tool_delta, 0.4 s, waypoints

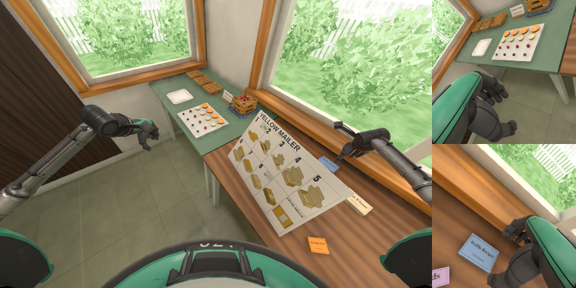R 591 553 400, -5 100 -3, 81 6 58, 73, tips 15 3 124, 21 91 126, 4 91 125, -13 91 122, -28 93 108. L -249 420 370, 0 100 0, -14 0 -99, 42, tips 15 -18 124, 21 -75 125, 4 -75 126, -12 -75 121, -28 -78 110. Base. Head 0 48. Camera 1430, 0 76 65, 100 0 0

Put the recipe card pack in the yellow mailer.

R511510509493498505501t500499500i500500500m500500500r500500500l500501500 L500500501500500500501t500500500m500499499r500499500l500500500 B500500500 E500500
